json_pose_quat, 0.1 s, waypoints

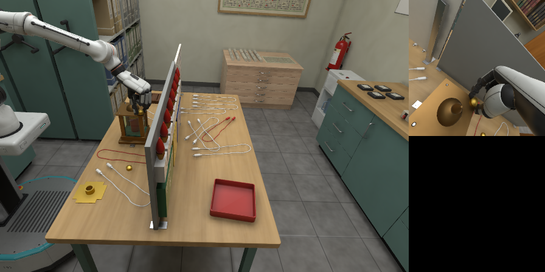R 744 13 193, -3 -9 -100, 100 -1 -3, 0, tips 3 50 177, 38 80 178, 9 62 99, -14 58 88, -31 57 79. Base. Camera 993 -990 753, 5 82 -57, 100 -2 6
{"arm": {"position": [0.744, 0.013, 0.193], "rotation": [0.023, 0.710, 0.703, -0.041], "gripper": 0.000, "thumb": [0.003, 0.050, 0.177], "index": [0.038, 0.080, 0.178], "middle": [0.009, 0.062, 0.099], "ring": [-0.014, 0.058, 0.088], "little": [-0.031, 0.057, 0.079]}, "base": [0.000, 0.000, 0.000]}

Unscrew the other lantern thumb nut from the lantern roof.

{"arm": {"position": [0.744, 0.013, 0.192], "rotation": [0.023, 0.709, 0.703, -0.043], "gripper": 0.010, "thumb": [0.010, 0.042, 0.177], "index": [0.033, 0.089, 0.178], "middle": [0.009, 0.062, 0.098], "little": [-0.030, 0.057, 0.079]}, "base": [0.000, 0.001, -0.001]}
